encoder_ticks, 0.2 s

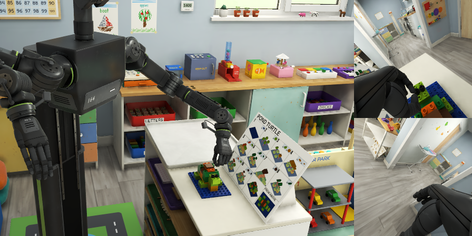R joints 55 139 -60 144 82 -43 47, 277 -441 420, -1 0 -100, 92 -39 -1, 81, tips 13 -10 103, 18 89 104, 3 90 105, -11 90 102, -24 88 86. L joints 16 52 -30 82 92 -57 -45, 456 295 108, -18 -18 -97, -69 73 -1, 0, tips 14 -32 91, 16 -47 92, 5 -37 62, -8 -34 55, -18 -33 50. Torso joints 837. Base. Camera 926 -1015 910, -41 82 -40, 88 47 5
2675,3632,1362,3687,2985,1555,2578,81,13,-10,103,18,89,104,3,90,105,-11,90,102,-24,88,86,2233,2637,1703,2986,3092,1396,1541,0,14,-32,91,16,-47,92,5,-37,62,-8,-34,55,-18,-33,50,837,0,0,2048

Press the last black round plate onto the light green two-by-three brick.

2675,3630,1362,3686,2984,1555,2579,81,13,-10,103,18,89,104,3,90,105,-11,90,102,-24,88,86,2180,2690,1742,3006,3146,1392,1502,0,14,-31,91,16,-47,92,5,-37,63,-8,-34,56,-18,-33,51,837,0,0,2048
